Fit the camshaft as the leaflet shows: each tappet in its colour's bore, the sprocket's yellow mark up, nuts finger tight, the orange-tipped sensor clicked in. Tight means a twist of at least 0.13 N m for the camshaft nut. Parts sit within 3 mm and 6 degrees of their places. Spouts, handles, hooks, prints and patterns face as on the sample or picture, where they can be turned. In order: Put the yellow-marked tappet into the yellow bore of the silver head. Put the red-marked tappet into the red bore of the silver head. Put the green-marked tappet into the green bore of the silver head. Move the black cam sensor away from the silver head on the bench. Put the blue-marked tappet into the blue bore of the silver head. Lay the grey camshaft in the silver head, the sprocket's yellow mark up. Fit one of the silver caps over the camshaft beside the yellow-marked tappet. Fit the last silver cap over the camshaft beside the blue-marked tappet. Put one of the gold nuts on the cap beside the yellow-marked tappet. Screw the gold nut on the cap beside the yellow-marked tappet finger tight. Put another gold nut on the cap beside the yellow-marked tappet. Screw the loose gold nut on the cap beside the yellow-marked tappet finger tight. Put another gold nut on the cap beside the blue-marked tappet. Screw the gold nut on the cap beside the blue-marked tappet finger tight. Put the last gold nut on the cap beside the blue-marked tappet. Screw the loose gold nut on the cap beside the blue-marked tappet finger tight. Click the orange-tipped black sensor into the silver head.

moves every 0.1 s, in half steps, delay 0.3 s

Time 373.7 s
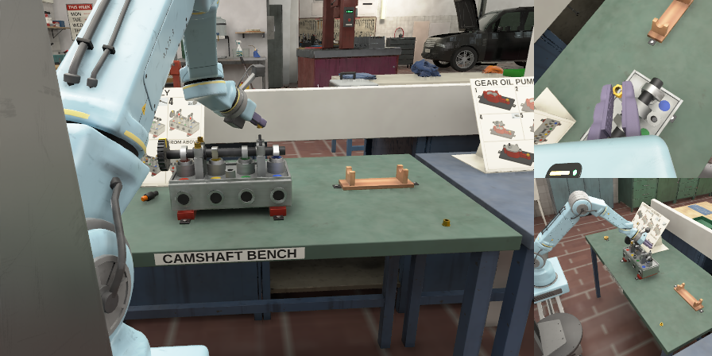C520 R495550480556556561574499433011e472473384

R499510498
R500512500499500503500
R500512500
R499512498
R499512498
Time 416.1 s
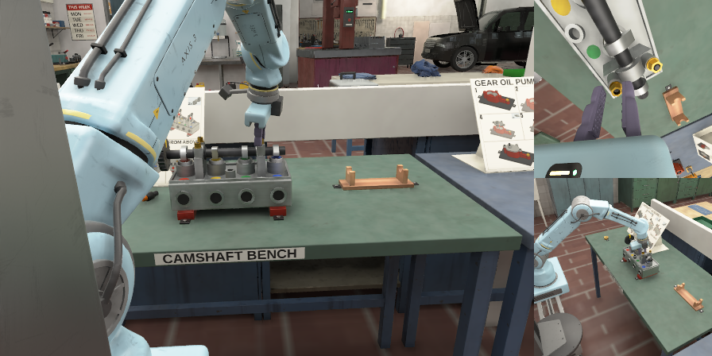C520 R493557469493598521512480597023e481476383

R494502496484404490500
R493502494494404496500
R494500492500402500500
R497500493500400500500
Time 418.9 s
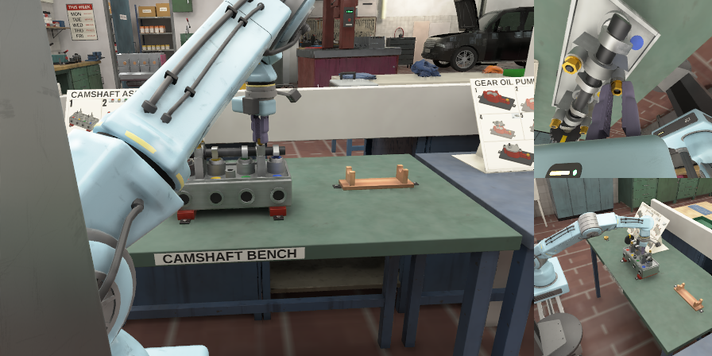C520 R494558466501600499573499432013e499490386

R496500500502602499500
R496500500502600499500
R496500502500602500500
R496500502500602500500e486496504
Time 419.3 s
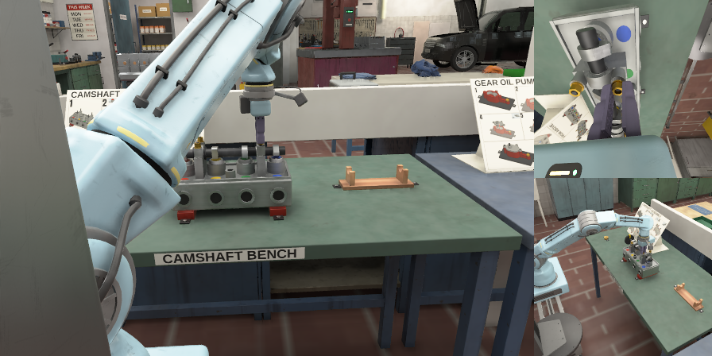C520 R493558466500600499506499400011e496488387

R497500503500602500500
R497500503500602500500
R497500503500600500500
R499500503500600500500
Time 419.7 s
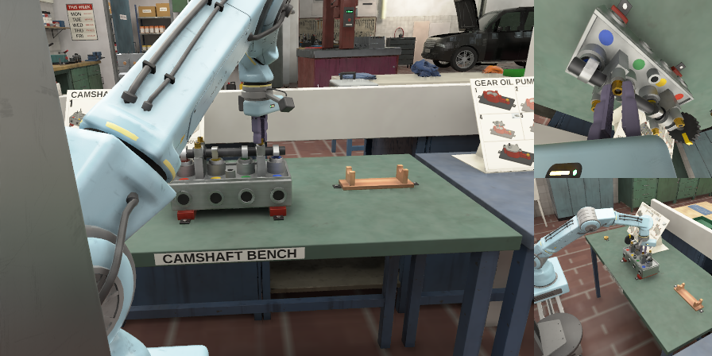C520 R492558466500600500435500424011e492486387

R500500504500600500500
R500500504500602500500e484498507
R502500504500604500500
R502500504500602500500
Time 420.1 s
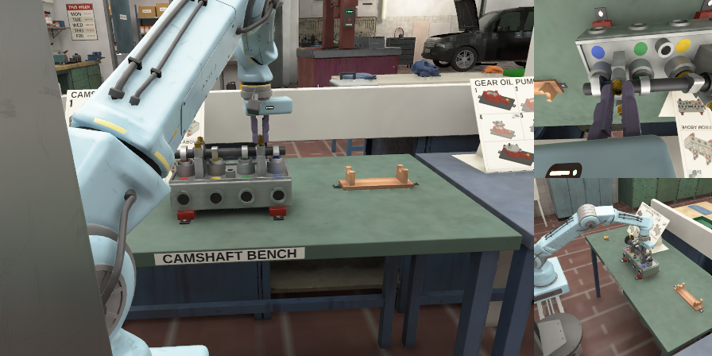C520 R492558467500600500400500490011e488484388

R502500504500602500500
R503500503500600500500
R503500501500602500500
R503500501500602500500e486500504
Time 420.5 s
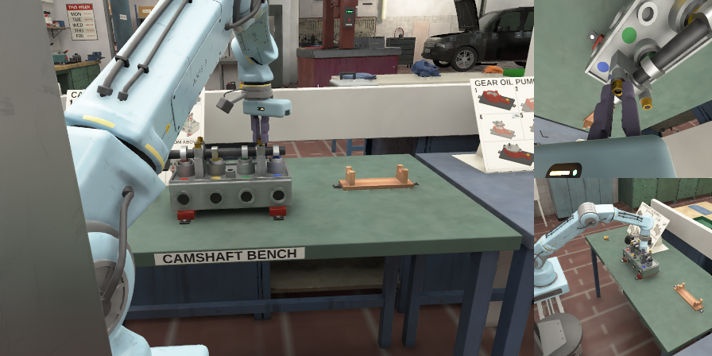C520 R492558468501600500422501563011e483484390

R503500501500602500500
R503500501500600500500
R502500499500600500500
R502500499502600499500
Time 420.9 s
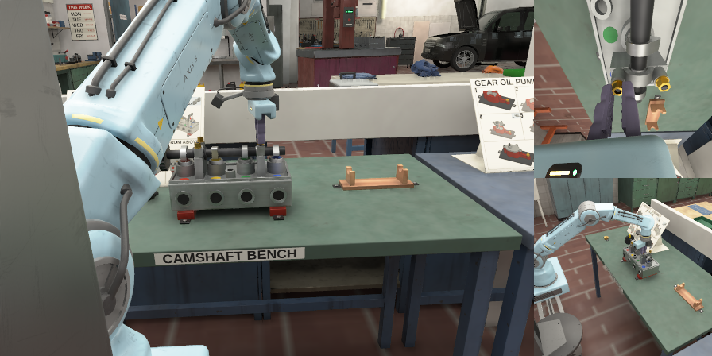C520 R493558468501600499489501599011e479484391

R501500497502602499500
R501500497501602502500
R501500497501600502500
R500500496502600499500e481496502
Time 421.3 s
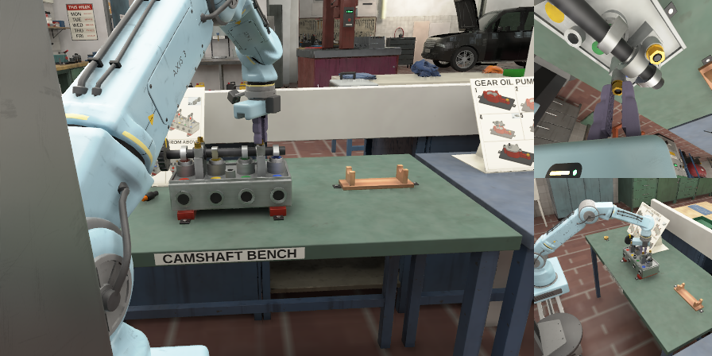C520 R495558468501600499561500579011e475483393

R498500496502602499500
R498500496500602500500
R497500497500600500500
R497500497502596499500
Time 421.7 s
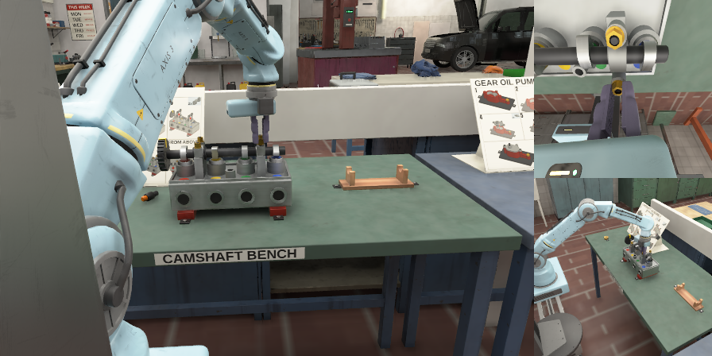C520 R495558467500600499599500514011e470483393

R497500499502562499500
R498500501500524500500
hold
hold
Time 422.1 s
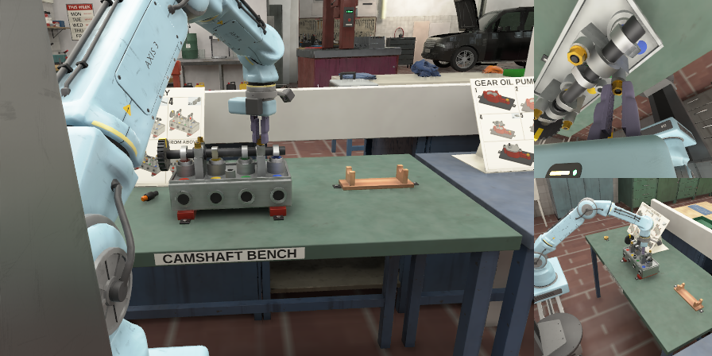C520 R495558466500600499584499446011e464483394

R502500499500498500510
R504500498500492500508
R506500499500462500500e504500500
R506500504500432500500
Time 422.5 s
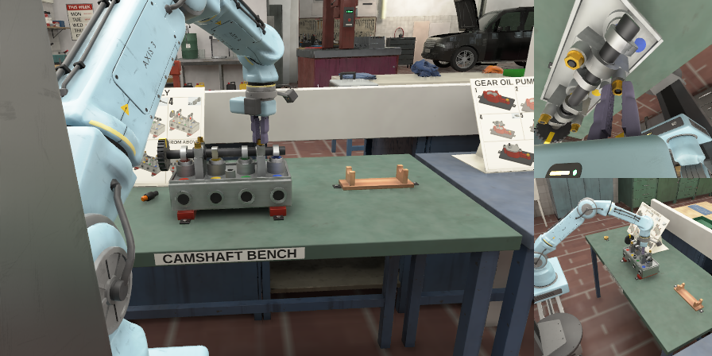C520 R495558466500600499581499442011e463483395

R503502507500412500500
R501502508500402500500
R501500508500398500500
R499500507500396500500
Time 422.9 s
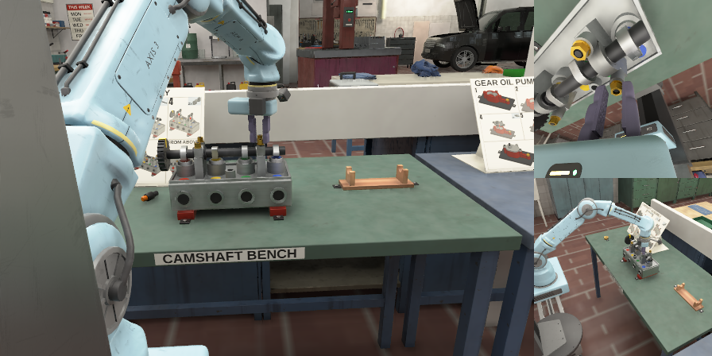C520 R496558466501600499596499474019e464483394

R497500508500396500500
R494500507500398500500
R494500505500396500500
R493500503500396500500e526502495
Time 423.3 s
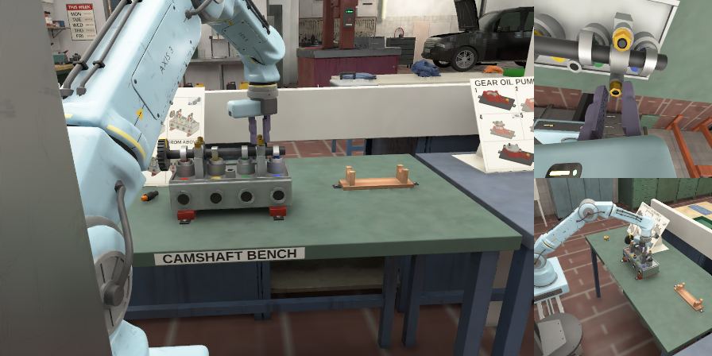C520 R496558468501600499587500549019e470484394

R493500503500398500500e526502495
R492500501500398500500e521502497
R491500500499396498500e518502496
R492500497499396498500
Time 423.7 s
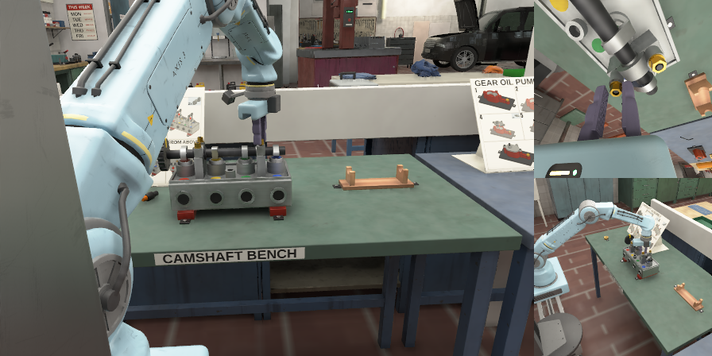C520 R494558469501600500536500593019e474484393

R492500497498398501500
R493498494498398501500
R495500494500398500500
R496500491500396500500
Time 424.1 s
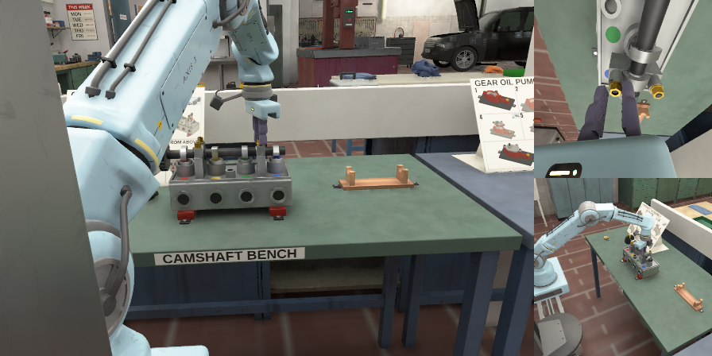C520 R492558469501600500451501587019e479484392

R497500493500396500500
R499500492500396500500e526500490
R500500491500398500500e528500489
R503500492500398500500e526502490
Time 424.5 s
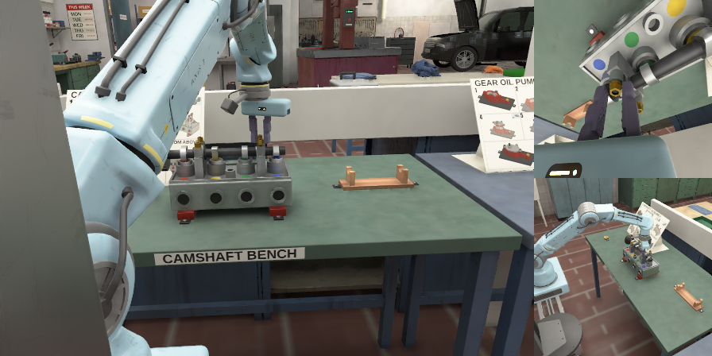C520 R491558468500600499404501527019e483484390

R503500492500396500500
R506500493500396500500
R506500495500396500500
R507500497500398500500
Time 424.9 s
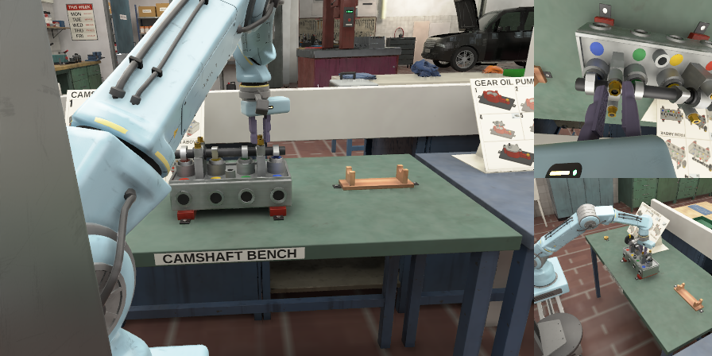C520 R491558466501600499413500451019e488484388

R509500496500400500500
R508500499500400500500
R509500500500400500500e523514498
R508500503500402500500e522516499
